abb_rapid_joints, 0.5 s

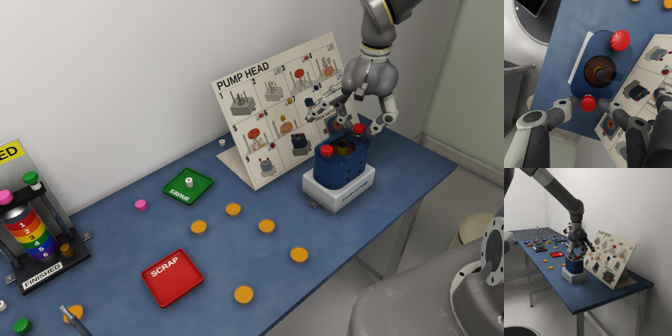R joints 39 30 27 109 -30 51 -55, 558 -141 175, 2 2 -100, 78 62 3, 32, tips 0 -29 176, 30 115 164, 0 26 178, -30 119 162. Torso joints 857. Base. Camera -13 329 703, 70 -23 -68, -37 -92 -7
MoveAbsJ [38.8,29.9,27.2,109.0,-30.3,51.4,-54.7], vmax, fine, tool0;
g_MoveTo 31.7;
Set_thumb [0.0,-28.7,176.0];
Set_index [30.3,115.1,164.3];
Set_middle [0.0,26.3,178.0];
Set_ring [-30.3,118.6,162.3];
Set_torso [857.3];
Set_base [0.0,0.0,0.0];

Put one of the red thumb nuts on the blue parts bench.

MoveAbsJ [26.2,27.3,12.7,110.0,-21.4,48.6,-1.6], vmax, fine, tool0;
g_MoveTo 32.4;
Set_thumb [0.0,-28.6,175.9];
Set_index [30.3,124.8,156.8];
Set_middle [0.0,26.8,178.0];
Set_ring [-30.3,124.7,156.9];
Set_base [-0.2,0.0,0.0];
